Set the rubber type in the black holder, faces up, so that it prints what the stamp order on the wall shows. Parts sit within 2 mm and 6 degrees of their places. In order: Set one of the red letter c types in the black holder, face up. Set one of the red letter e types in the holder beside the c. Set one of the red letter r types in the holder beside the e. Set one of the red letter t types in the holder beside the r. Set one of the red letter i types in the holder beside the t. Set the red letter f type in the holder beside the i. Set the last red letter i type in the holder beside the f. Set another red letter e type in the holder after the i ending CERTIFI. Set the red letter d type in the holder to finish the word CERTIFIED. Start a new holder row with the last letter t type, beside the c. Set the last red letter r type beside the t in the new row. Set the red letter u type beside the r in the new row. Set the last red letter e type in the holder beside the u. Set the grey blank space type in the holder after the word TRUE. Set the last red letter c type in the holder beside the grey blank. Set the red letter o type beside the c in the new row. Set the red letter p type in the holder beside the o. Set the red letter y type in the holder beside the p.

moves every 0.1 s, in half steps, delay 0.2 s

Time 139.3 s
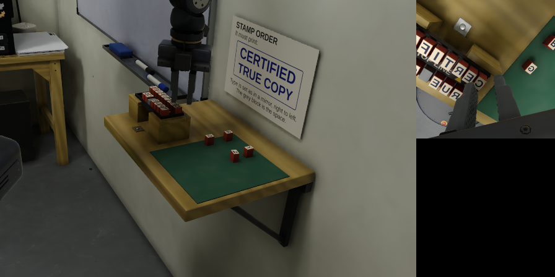C527 R495592474500600500599500484023e440480436

R589534430499576497500
R578528439499578497500
R561522453500576500500
R544516465500566500500
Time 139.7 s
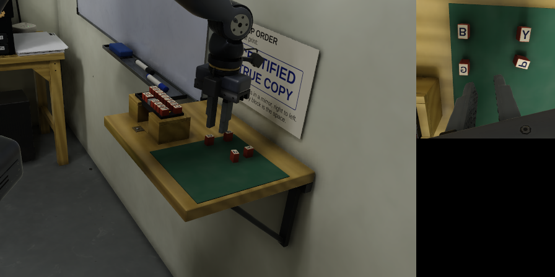C527 R515600458500600499574500432023e454488431

R528508477498546499500
R514502489499528497500
R504500495501512498500
hold
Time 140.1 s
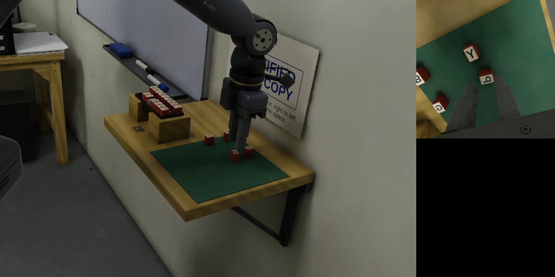C527 R524603452499600499538499407023e461494428

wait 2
R499498502
R499500502
R497516501
R497530501
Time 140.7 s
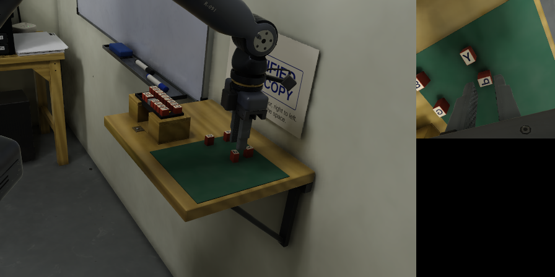C527 R524603451500600500535500406023e461494427

R498530499
R500522500
R500512500
R498506499500500500477
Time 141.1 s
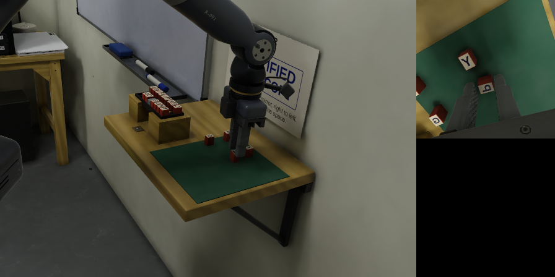C527 R524608452500600500535500406023e463497428

hold
hold
hold
R498496499
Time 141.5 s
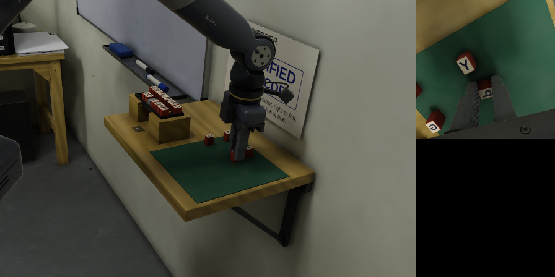C527 R524610452500600500535500406017e464498428

R498484499
R497468501500496500500
R490444508500480500500
R479428517500462500500
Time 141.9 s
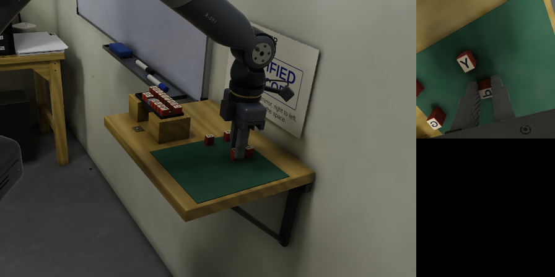C527 R524608452500600500536500407017e463497428

R457428533500448500500
R435438547500440500500
R423456558500438500500
R417470563500436500500
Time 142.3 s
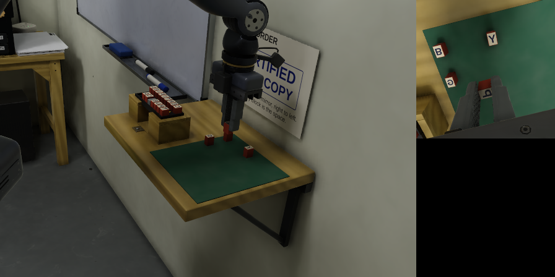C527 R518594457500600499563499422017e456489428

R416486565500436500500
R415492567502436501500
R413498566501436503500
R413502566499436502500
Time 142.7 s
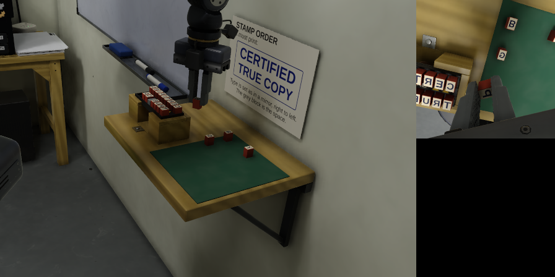C527 R499588471501600499592499461017e444481433

R416506565500438500500
R417508561502438501500
R427508555502436501500
R443506544502438501500
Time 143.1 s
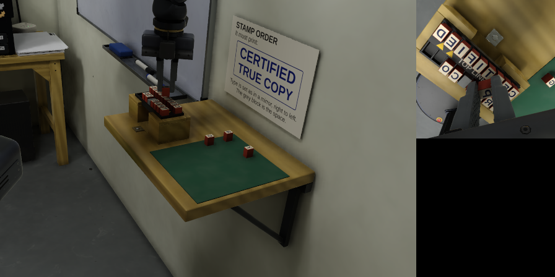C527 R481589486501600499600499509017e434478439

R461504528500452500500
R477502516500464500500
R490500507502482501500
hold
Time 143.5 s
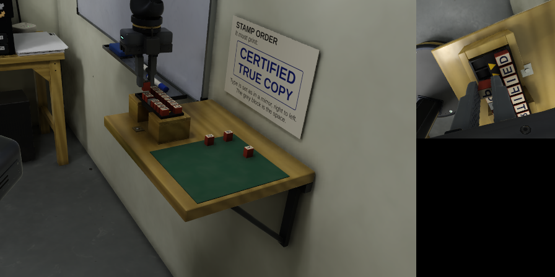C527 R469591495501600499588499548017e429478444

R501498498500500500500
hold
R500502500
R498512499
R498522499
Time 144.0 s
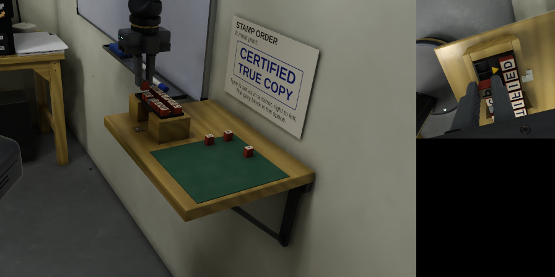C527 R469591495501600500585500553016e428478445

R499522497
R499518497
R501514498
R499510497
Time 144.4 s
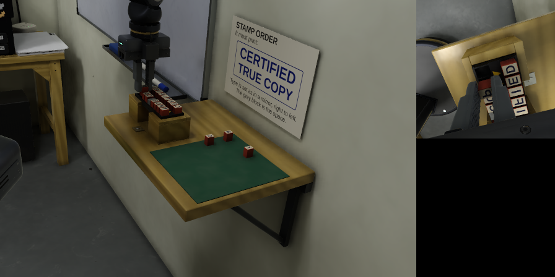C527 R469594495501600500585500553016e430480446

R499506497
hold
hold
hold
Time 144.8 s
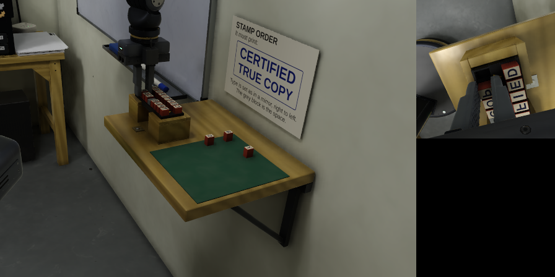C527 R469597495501600500585499553016e430481447

R501500498500500500510
R501500498500500500507
hold
hold
R498490499
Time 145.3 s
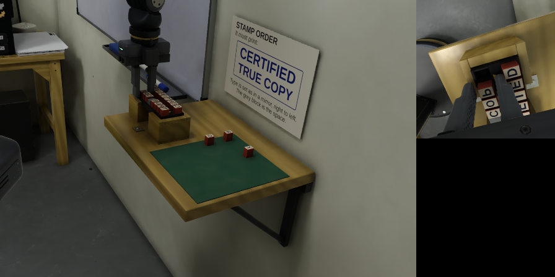C527 R469597495501600500585500553024e431481447

R498478499
R512464492
R533454480
R557464466
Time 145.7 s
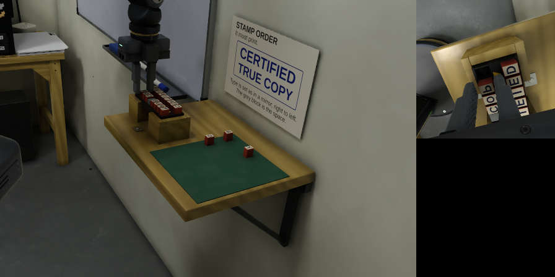C527 R469594495501600500585500553023e430480446

R576486453
R587506447
R587516447
R588522446
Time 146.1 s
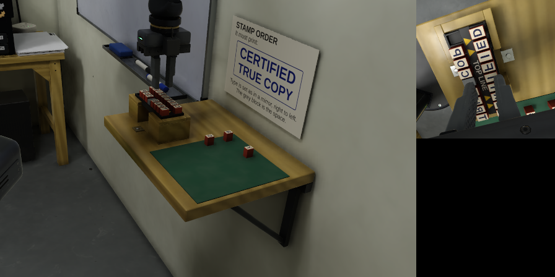C527 R480588488501600500585500553023e433478441

R586526447
R587528447
R585526448
R584526450
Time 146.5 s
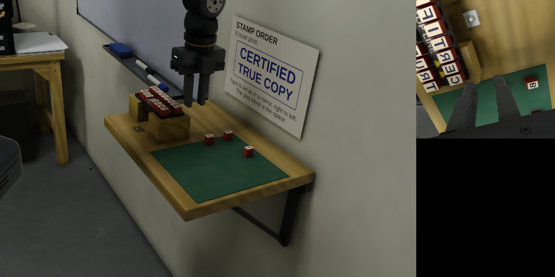C527 R502594475500600500585500553023e445484438

R584528450
R579526452
R567520458
R548512471
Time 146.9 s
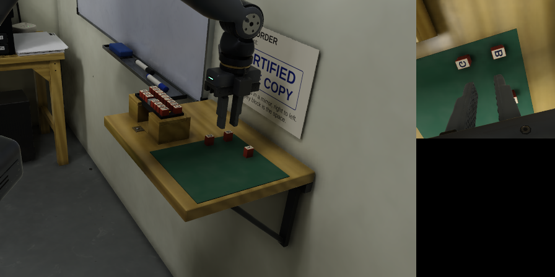C527 R521600464500600500585500553023e457493434

R531508481
R516504490
R504500495
hold
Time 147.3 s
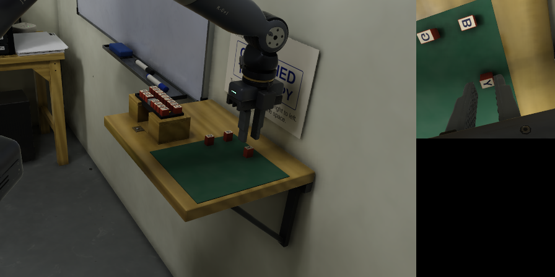C527 R531603458500600500585500553023e464500431

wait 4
R497498501
hold
hold
hold
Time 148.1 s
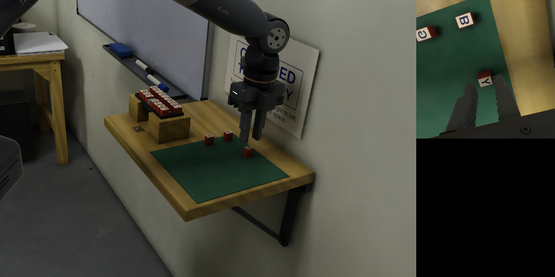C527 R531603458501600500585500553023e465500431

R496516498
R496530498
R496530498
R498522499
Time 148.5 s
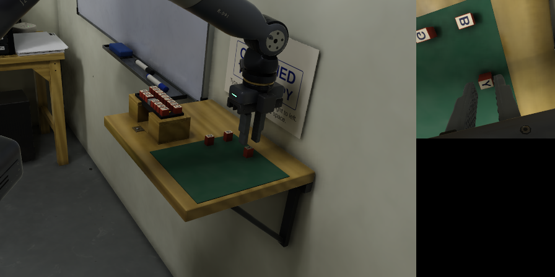C527 R531606458500600499585500553023e465501431

R498514499
R498506499500500500477
hold
hold
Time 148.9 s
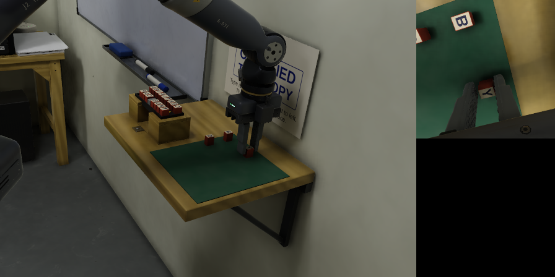C527 R531610458500600499585500553023e466504432

hold
R498496499
R498484499
R497468501
R490444507
